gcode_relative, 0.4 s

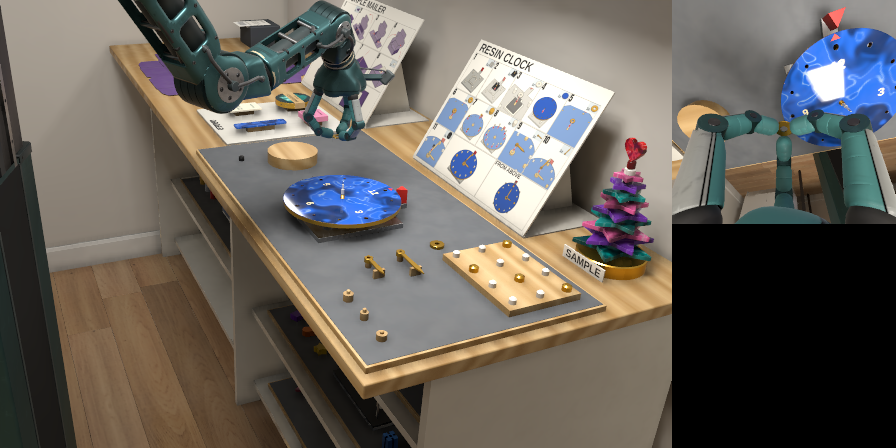R 424 380 970, 0 1 -100, -43 -90 -1, 16, tips 0 -16 136, 14 8 136, -14 8 137. Base. Camera 320 -984 1467, 7 89 -45, 100 -6 4

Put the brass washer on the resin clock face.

G91 G1 X3.3 Y-82.3 Z-13.5 A0.0 B-0.3 C-6.5 S0.5
